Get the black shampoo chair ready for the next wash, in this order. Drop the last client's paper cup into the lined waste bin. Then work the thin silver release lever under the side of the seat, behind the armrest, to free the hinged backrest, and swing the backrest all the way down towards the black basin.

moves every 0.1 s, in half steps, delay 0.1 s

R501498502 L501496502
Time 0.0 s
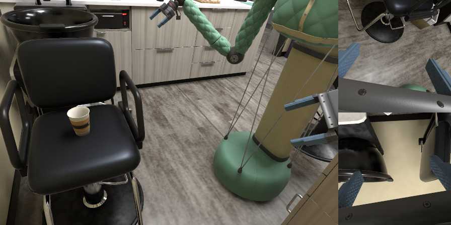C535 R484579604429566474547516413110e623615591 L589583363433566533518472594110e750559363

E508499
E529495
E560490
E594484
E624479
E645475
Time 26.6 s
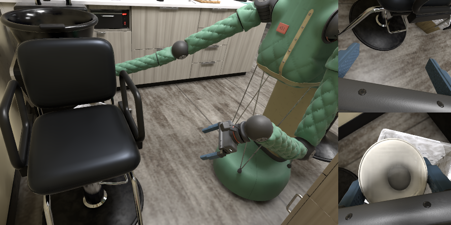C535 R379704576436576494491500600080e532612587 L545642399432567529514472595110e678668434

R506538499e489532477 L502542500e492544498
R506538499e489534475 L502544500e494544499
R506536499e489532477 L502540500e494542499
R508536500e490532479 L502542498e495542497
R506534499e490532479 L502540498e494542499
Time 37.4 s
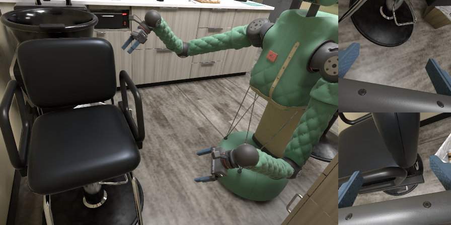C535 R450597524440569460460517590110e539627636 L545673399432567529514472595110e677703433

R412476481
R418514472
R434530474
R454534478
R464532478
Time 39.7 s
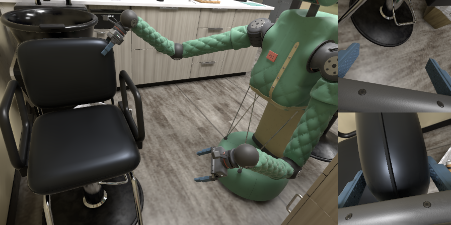C535 R422602516439571463461514591087e528625617 L545673400432567529514472595110e677703433

R503494497500500500490
R497496516494500499490
R488496538487500495490
R475500568479502492500
R465504589472502488500e524510540
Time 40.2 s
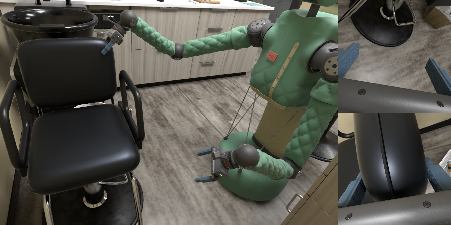C535 R422602517441570460460518590087e529626618 L546673399432567529513472595110e677703433

R462510598470504487500 L499496504
R462516600472506488500
R463522596474506488500
R466528591476506487500 L502498500
R467532587478506487500
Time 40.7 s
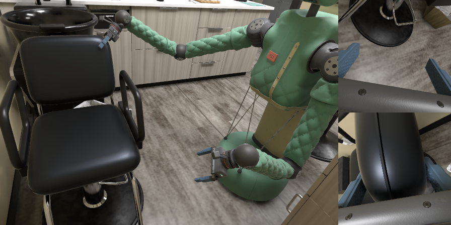C535 R413605538449562440462546580087e536630628 L545673399432567529514472595110e677703433

R468538581479506485500 L502496498
R469544579479506485500
R471548578477504485500
R472552574479504485500
R475556570479504485500
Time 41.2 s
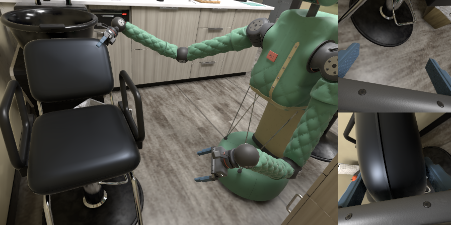C535 R404615557455550426468568566087e541636630 L545673400432567529514472595110e677703433

R479552559483504486500
R483548550486504487500 L500498500
R488542538490504490500
R489536532492504490500
R493530525493502492500
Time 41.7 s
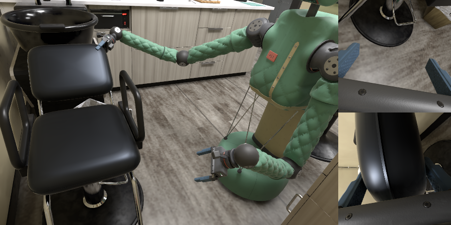C535 R399627571459538417475583550087e542641627 L545673400432567529514472595110e677703433

R493526521495502493500
R497518514499502494500
hold
hold
hold
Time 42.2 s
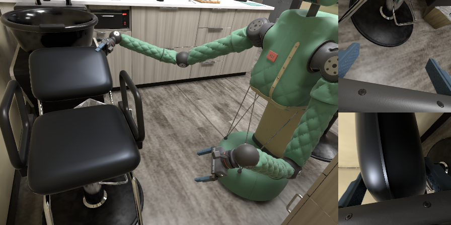C535 R397631574460533415478587544087e542642625 L546673399432567529514472595110e677703433

R501508504505502497524 L502498500
hold
hold
hold
R514484503
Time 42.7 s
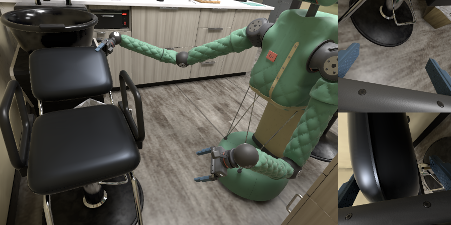C535 R397633576460535416479586546110e542642625 L545673400432567529514472595110e677703433

R531476517504500501500 L502498498
R549470537506500501500
R564470554
R572472566
R573474571
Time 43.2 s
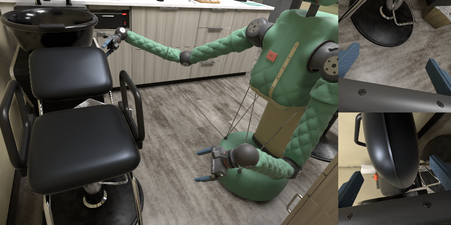C535 R407628584459538417479585548110e549643635 L545673400432567529514472595110e677703433

R566476563
R555480550e539498545
R538484535 L500498498
R517490516
hold
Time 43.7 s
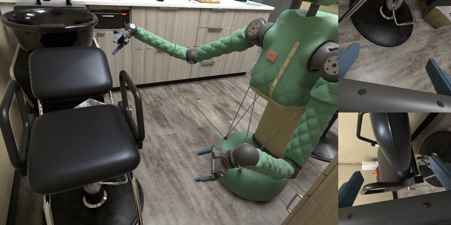C535 R421624597459537417479585548110e562644649 L545673399432567529514472595110e677703433

hold
R502494498
hold
hold
R502494498
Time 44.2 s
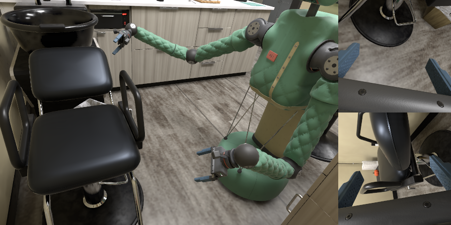C535 R421624597459537417479585548110e562644649 L545673400432567529514472595110e677703432

hold
L502498500
hold
hold
hold
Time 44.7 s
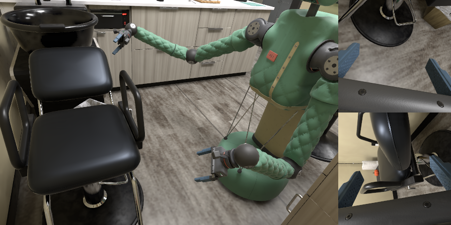C535 R421623597459537417479585548110e562643649 L545673400432567529514472595110e677703433

hold
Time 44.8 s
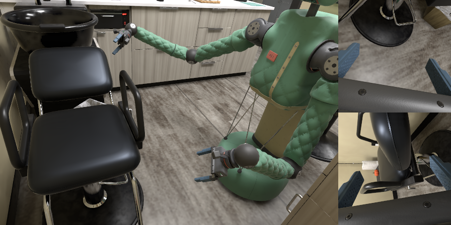C535 R421623597459537417479585548110e562643649 L545673400432567529514472595110e677703433

hold
R502496498
hold
hold
L502498498
done
